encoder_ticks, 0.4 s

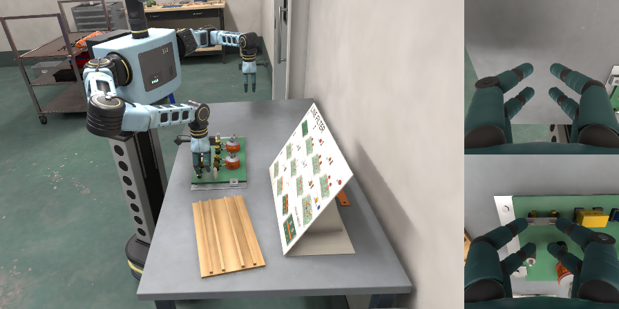R joints 85 48 -107 122 -105 74 139, 371 -144 51, 1 0 -100, -46 89 -1, 33, tips 19 -25 130, 19 25 131, -19 15 129, -19 -16 129. L joints 115 109 -115 133 -97 95 -37, 301 400 153, -1 0 -100, 46 -89 -1, 20, tips 19 18 131, 19 -18 131, -19 -18 131, -19 18 131. Torso joints 752. Base. Camera 966 -953 713, -43 74 -53, 88 47 -6
3011,2589,829,3431,852,2891,3635,33,19,-25,130,19,25,131,-19,15,129,-19,-16,129,3355,3291,744,3565,950,3132,1627,20,19,18,131,19,-18,131,-19,-18,131,-19,18,131,752,0,0,2048

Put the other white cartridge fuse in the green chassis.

3002,2587,823,3426,844,2885,3635,19,19,-19,129,19,15,129,-19,15,128,-19,-16,128,3355,3292,745,3566,950,3133,1627,20,19,18,131,19,-18,131,-19,-18,131,-19,18,131,752,0,0,2048
